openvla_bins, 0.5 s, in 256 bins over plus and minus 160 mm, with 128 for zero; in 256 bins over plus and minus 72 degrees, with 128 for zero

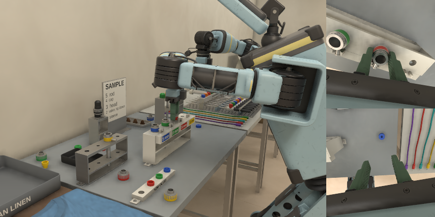R 192 -136 1537, -2 97 25, 33 -23 91, 44. L 48 32 1300, -2 97 25, 34 -23 91, 31. Base. Camera 501, 2 -97 -26

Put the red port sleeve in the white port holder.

128 128 128 128 128 128 103 128 131 129 128 128 128 98 128 128 128
